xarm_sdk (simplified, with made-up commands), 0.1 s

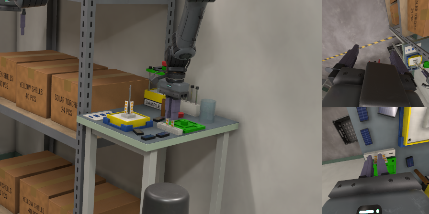R 110 -278 842, 0 0 -100, 86 51 0, 16. L 392 279 1072, 0 0 -100, 0 -100 0, 94. Base. Camera -1610 219 1339, 94 -25 -25, -24 -97 8
right.set_servo_cartesian([110.4, -277.9, 841.8, 179.8, 0.0, 120.7])
right.set_gripper_position(144)
left.set_servo_cartesian([392.2, 279.1, 1072.4, -180.0, 0.0, 0.0])
left.set_gripper_position(850)
base.move(0.0, 0.0, 0.0)

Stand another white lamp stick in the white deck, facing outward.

right.set_servo_cartesian([110.0, -277.8, 842.0, 179.8, 0.0, 120.7])
right.set_gripper_position(62)
left.set_servo_cartesian([392.4, 279.2, 1072.4, -180.0, 0.0, 0.0])
